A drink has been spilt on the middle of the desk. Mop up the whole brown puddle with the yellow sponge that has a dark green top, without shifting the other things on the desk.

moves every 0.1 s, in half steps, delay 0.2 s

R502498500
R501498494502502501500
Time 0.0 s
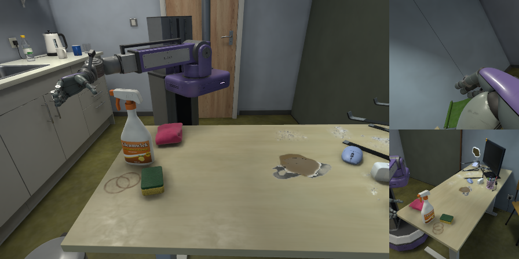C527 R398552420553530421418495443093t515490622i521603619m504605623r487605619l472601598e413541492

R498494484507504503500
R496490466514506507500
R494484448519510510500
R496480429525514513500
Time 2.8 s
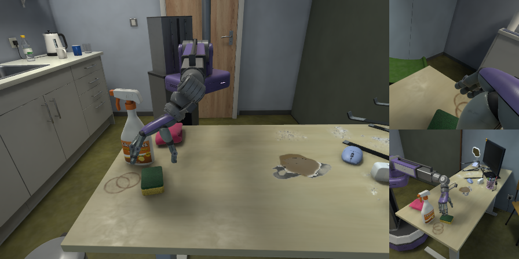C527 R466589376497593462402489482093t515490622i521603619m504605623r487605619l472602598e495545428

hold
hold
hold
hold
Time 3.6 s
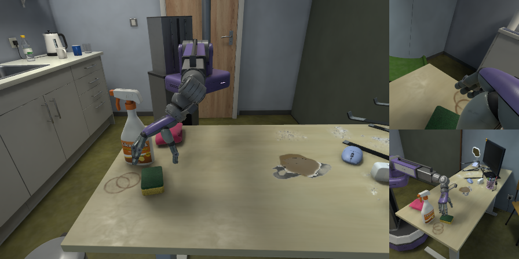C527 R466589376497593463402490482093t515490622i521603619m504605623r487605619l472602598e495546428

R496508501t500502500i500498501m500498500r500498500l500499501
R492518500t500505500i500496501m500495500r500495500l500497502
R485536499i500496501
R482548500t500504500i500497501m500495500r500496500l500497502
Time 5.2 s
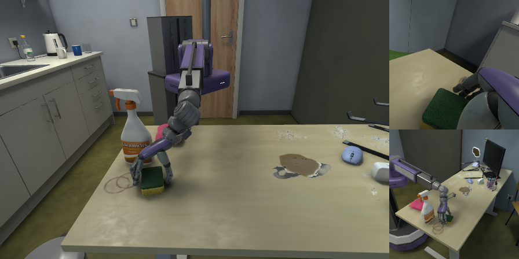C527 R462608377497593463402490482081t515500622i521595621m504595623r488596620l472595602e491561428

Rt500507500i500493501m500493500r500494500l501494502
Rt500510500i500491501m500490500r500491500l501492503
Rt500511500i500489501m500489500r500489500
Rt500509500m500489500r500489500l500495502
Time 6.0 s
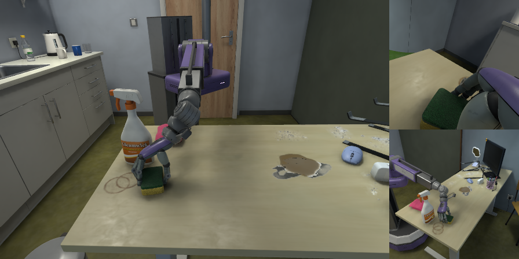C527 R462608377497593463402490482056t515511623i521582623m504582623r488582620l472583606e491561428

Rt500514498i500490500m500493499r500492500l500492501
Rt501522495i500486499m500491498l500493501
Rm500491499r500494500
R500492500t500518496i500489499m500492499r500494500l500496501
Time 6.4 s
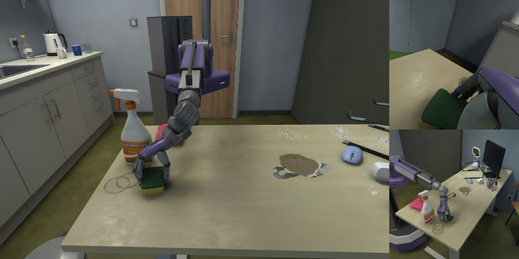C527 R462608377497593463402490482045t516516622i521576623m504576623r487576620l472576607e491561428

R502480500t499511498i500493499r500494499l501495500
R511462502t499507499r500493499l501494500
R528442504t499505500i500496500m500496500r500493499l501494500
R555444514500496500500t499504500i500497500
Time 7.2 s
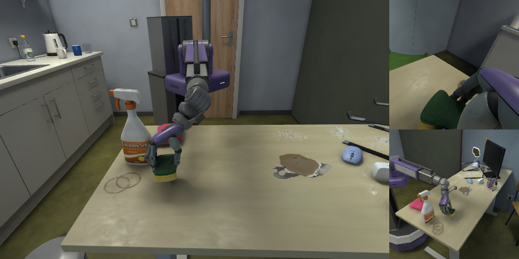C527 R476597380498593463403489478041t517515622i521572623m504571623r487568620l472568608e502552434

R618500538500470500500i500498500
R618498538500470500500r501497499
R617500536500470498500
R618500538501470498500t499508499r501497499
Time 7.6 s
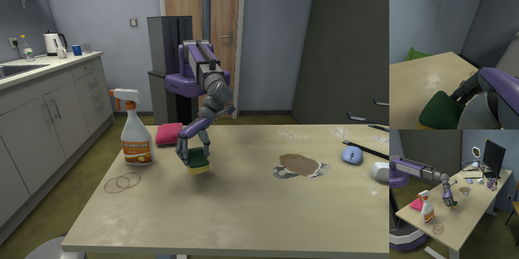C527 R499597388505593463409489460044t516512623i521572623m504570623r487567620l472567608e517552445

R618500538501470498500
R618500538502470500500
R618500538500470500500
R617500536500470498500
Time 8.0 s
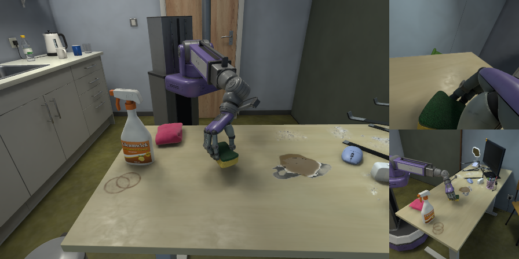C527 R519597394511593465417489446044t517512623i521572623m504570623r488567620l472567608e526551452

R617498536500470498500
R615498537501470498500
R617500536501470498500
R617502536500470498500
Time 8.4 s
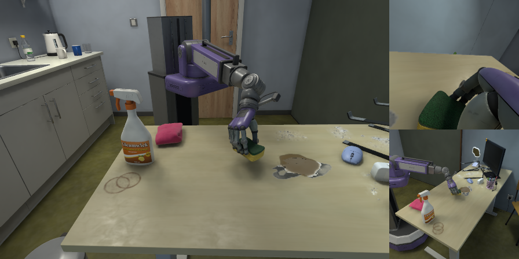C527 R545597402518593468431489429044t517512623i521572623m504570623r488567620l472567608e542551463

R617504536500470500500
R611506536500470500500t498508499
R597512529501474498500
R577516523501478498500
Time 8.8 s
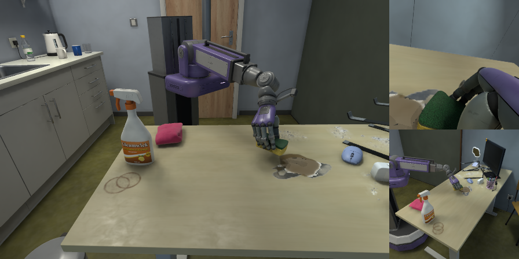C527 R565597408523593471444489418044t517512623i521572623m504570623r488567620l472567608e551552468

R553516516501486498500
R531510509500490498500
hold
R502500500500498500500
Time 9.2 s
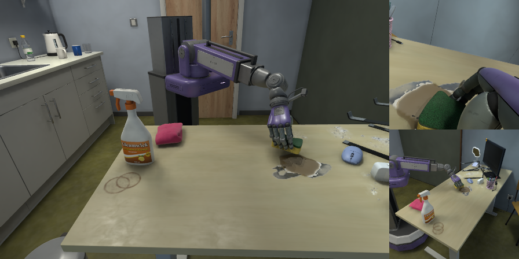C527 R580600413527593475455489411044t517512623i521572623m504570623r488567620l472567608e561554471

hold
R498498500
R499500502
R505508505
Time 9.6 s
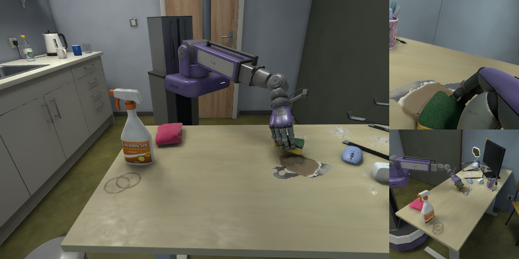C527 R580601413527593475456489411044t517512623i521572623m504570623r488567620l472567608e561555471

R512520509
R519532512
R519540512
R504534493
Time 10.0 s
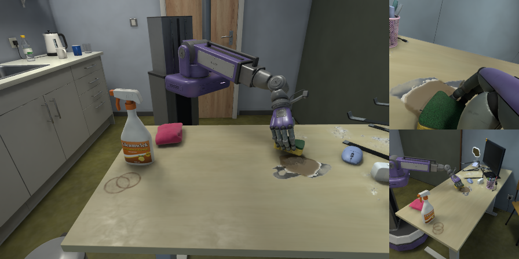C527 R582603414527593475456489411044t517512623i521572623m504570623r488567620l472567608e562556472

R487524472
R475510454
R471504447
R470502443r500498500
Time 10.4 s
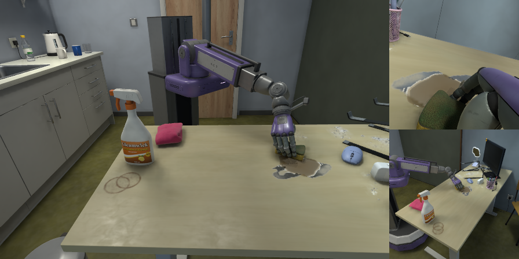C527 R582609411528593475456490411044t517512623i521572623m504569623r488566619l472566608e563561469

R470502443
R471502445
R472502443
R478500441
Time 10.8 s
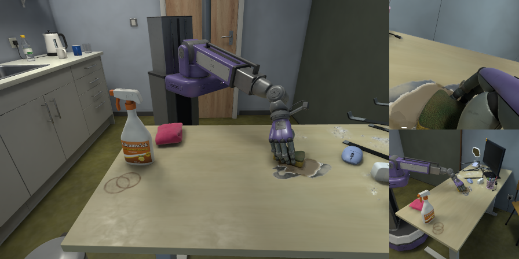C527 R577609402528593476456490411044t517512623i521572623m504569623r488566620l472566608e560562462

R488500441
R508502447
R528502454
R545502463
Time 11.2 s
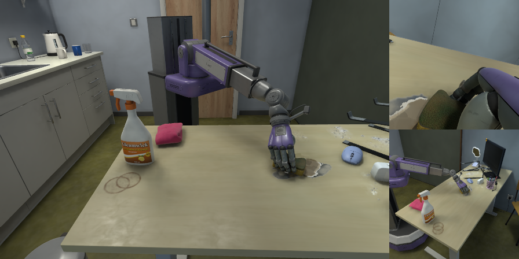C527 R574609391528593476456490411044t517512623i521572623m504569623r488566620l472566608e557562452

R553502471
R556502487
R554500504
R547500526
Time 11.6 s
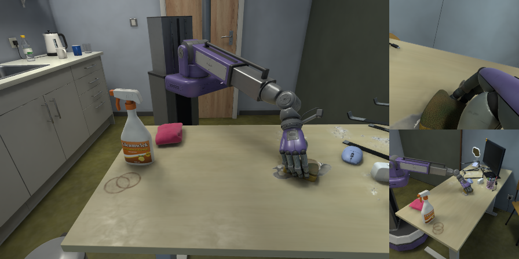C527 R583609384527593475456490411043t516513623i521572623m504569623r487566620l472567608e566562444

R539500542
R531502552
R528502557
R528502557
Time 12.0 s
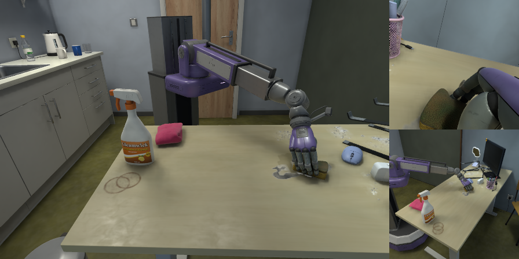C527 R590609389527593475456489411043t516513623i521573623m504570623r487567620l472567608e571562447

R528502557
R527502555
R527500555
R522488550
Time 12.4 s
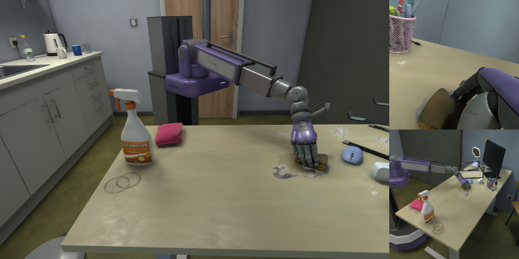C527 R596609400527593475456489411043t516513623i521573623m504570623r487567620l472567608e575562457

R509472541
R480458521
R449452500
R424460483
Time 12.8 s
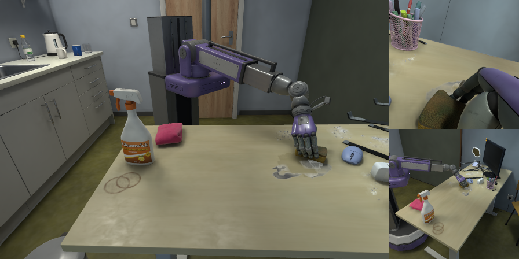C527 R598605409527593475456489411044t516513623i521573623m504570623r487567620l472567608e577558466

R421470477
R435480478
R456488486
R476494493
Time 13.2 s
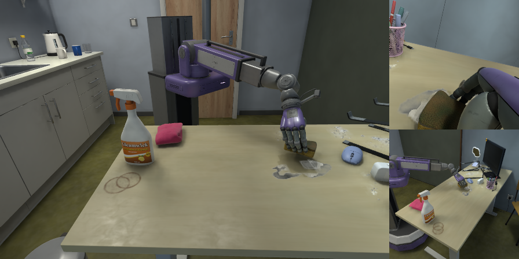C527 R585599405528593475456490411044t516513623i521573623m504570623r487567620l472567608e565553464

hold
hold
hold
R487498497500504500500
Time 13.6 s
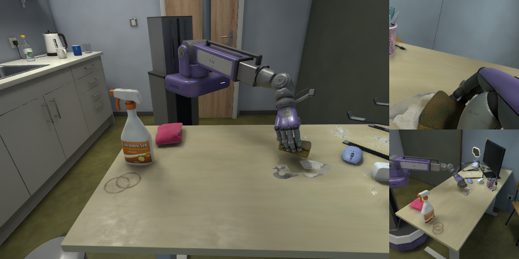C527 R582598404528593475456490411044t516513623i521573623m504570623r487567620l472567608e563553463

R470498493500508500500
R441498485500514500500
R417498480500520500500
R396498475500524500500
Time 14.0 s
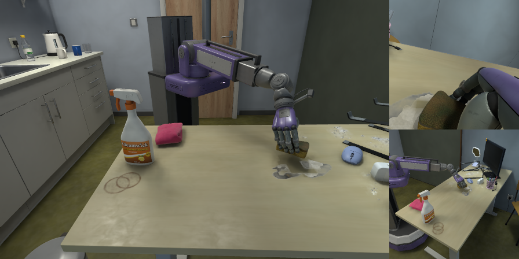C527 R578598403527593474453489412044t516513623i521573623m504570623r487567620l472567608e562553463

R380496470500528500500
R373496468500530500500
R371496468500532500500
R374498470498532500500
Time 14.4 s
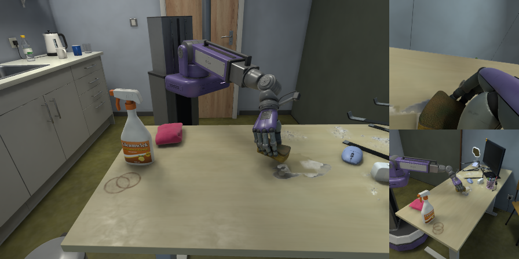C527 R555598397522593470437490423044t516513623i521573623m504570623r487567620l472567608e547552458

R374498470499530502500
R376498469500530502500
R373496468500530502500
R373496468500532500500
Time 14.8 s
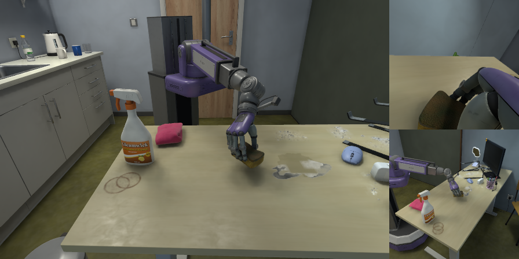C527 R534598392517593466425490435044t516513623i521573623m504570623r487567620l472567608e537552454

R373496468499532502500
R375496467500530502500
R377496467500530502500
R377496467500530500500
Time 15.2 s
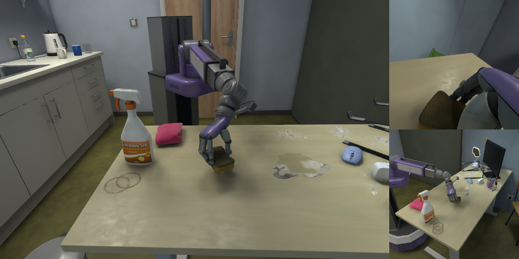C527 R509597386509593464413490451044t516513623i521573623m504570623r487567620l472567608e524552446

R375496467498530500500
R380496468499524502500
R386500471500516502500
R402512476
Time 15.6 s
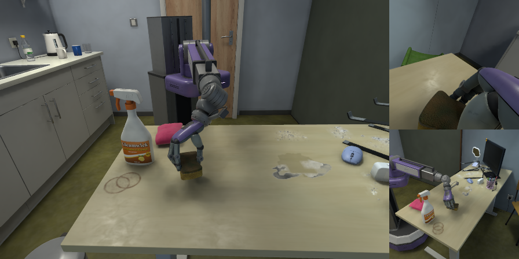C527 R485597379503593463406490469044t516513623i521573623m504570623r487567620l472567608e509552436

R420526482
R448540487
R472546492
R489542498
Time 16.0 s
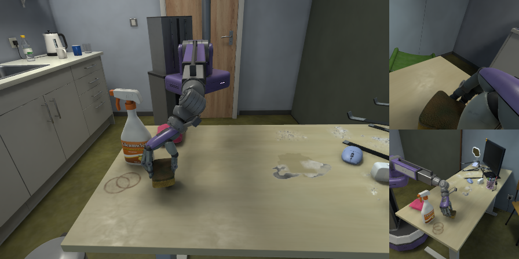C527 R466601374501593463404490473044t516513623i521573623m504570623r487567620l472567608e493555429

R498528500498502500500
R500514502
hold
hold
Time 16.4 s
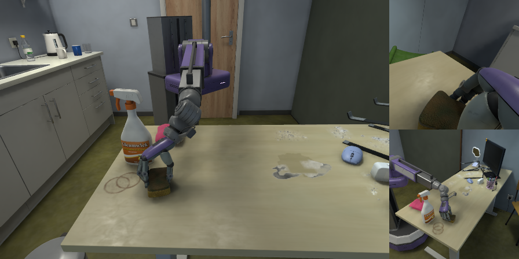C527 R465608374500593463404490474044t516513623i521573623m504570623r487567620l472567608e492561428

Rt499507499m500499499
Rt499500500i500505500m500507501r500507502l499508500
Rt499488501i500519499m500522502r500524502l499521497
Rt499483500i500528496m500530500r500528501l497529493
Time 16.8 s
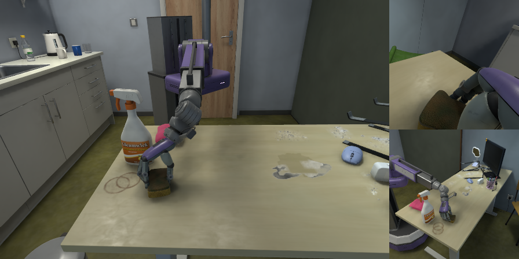C527 R465608374500593463404490474044t516513623i521573623m504571623r487567620l472567608e492561428

Rt499481498i500525495m500527498r501525498l501523493
Rt499487498i500513497m500515498r500515497l502512495
Rt499494499r500510498l502507496
R500488500
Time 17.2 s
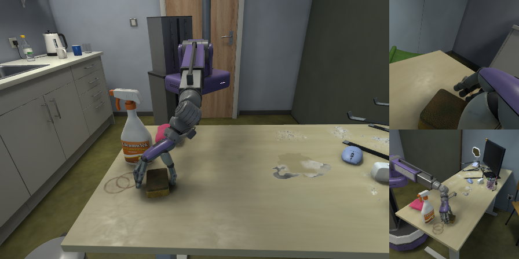C527 R465608374500593463404490474093t515492622i521603619m504603623r488599621l472597601e492561428

R500472500
R500446502
R503426503
R514408509
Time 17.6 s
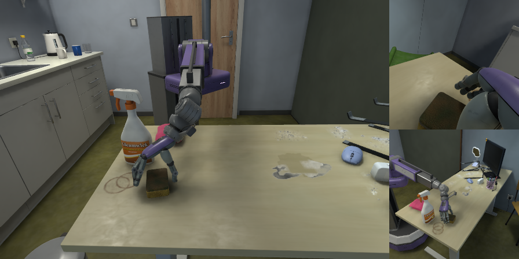C527 R465603374500593463404490474093t515491622i521603619m504604623r487605620l472601599e492557428

R532404515
R555412526
R571424533
R574438536
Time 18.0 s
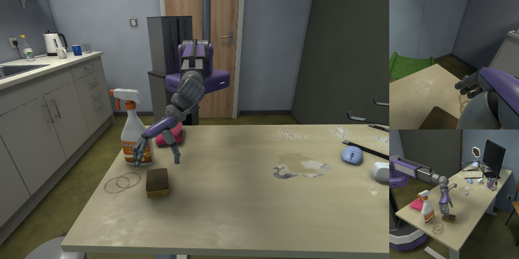C527 R471586377500593463404490474093t515491622i521603619m504604623r487605620l472601599e497543431

R567448532
R551464523
R534476515
R516488509
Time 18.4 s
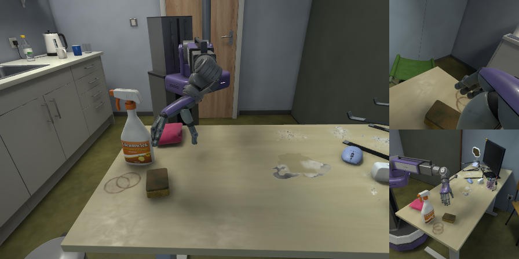C527 R482576382500593462404489474093t515491622i521603619m504604623r487605620l472601599e505536436

hold
hold
hold
hold
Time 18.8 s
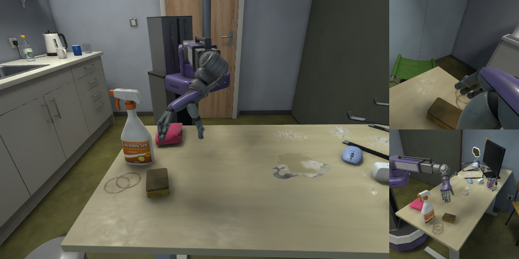C527 R486574384500593463404490474093t515491622i521603619m504604623r487605620l472601599e509533438

hold
hold
hold
hold
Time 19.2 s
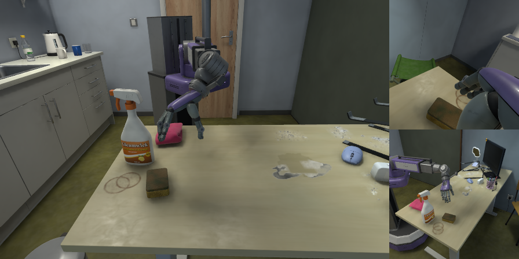C527 R486574384500593463404490474093t515491622i521603619m504604623r487605620l472601599e509533438

hold
hold
hold
hold
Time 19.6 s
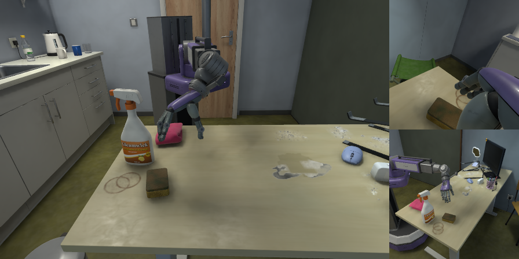C527 R486574384500593463404490474093t515491622i521603619m504604623r487605620l472601599e509533438

hold
hold
hold
hold
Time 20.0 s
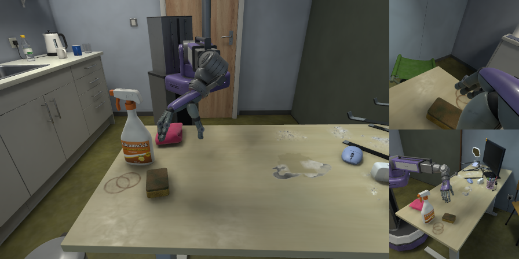C527 R486574384500593463404490474093t515491622i521603619m504604623r487605620l472601599e509533438

done
